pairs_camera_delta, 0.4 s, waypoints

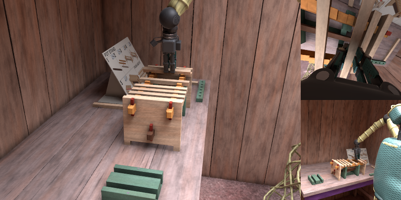R 90 -149 1328, 4 82 57, 21 -56 80, 23. Base. Camera 621, 0 -92 -40

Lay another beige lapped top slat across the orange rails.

position x=+0 y=+3 z=+0 rotation rx=+0.0 ry=+0.0 rz=+0.1 grip=-23 | base forward=+0 left=+0 turn_left=+0.0
